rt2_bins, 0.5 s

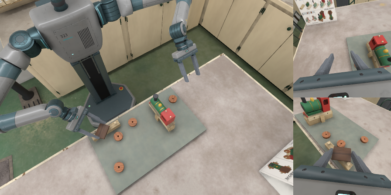R 550 -149 101, 54 45 -71, 65 -76 1, 78. L 614 430 225, 66 0 -75, 0 -100 0, 71. Base. Camera 937 -64 1008, -40 24 -88, 55 83 -3

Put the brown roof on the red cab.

0 134 128 159 135 117 128 119 130 128 127 128 128 128 114 128 128 128
